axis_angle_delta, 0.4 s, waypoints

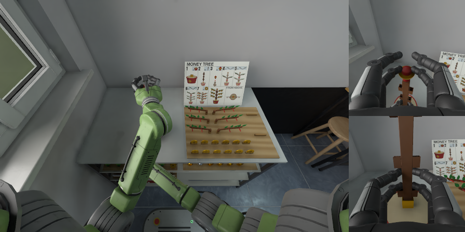R 577 121 167, 100 -1 0, -1 -100 0, 15, tips 18 -15 146, 18 16 146, -18 16 145, -18 -15 145. L 580 119 407, 95 26 -17, 27 -96 0, 19, tips 18 17 146, 18 -17 147, -18 -17 146, -18 17 147. Base. Head 0 52. Camera 107 1 789, 61 0 -79, 0 -100 0

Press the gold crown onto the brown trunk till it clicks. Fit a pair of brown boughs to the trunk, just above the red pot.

right position: 0.0 0.0 -0.1; rotation: -0.29 0.95 -0.09 0.1; gripper: 0.0; thumb: 0.0 3.0 -1.7; index: 0.0 -4.3 -2.8; middle: 0.0 -4.1 -2.6; ring: 0.0 3.9 -2.3
left position: 0.2 0.2 -0.6; rotation: -0.99 0.10 0.01 0.5; gripper: 1.9; thumb: 0.0 0.0 0.0; index: 0.0 -0.1 0.0; middle: 0.0 1.0 -0.4; ring: 0.0 -1.1 -0.3
base: 0.0 0.0 0.0
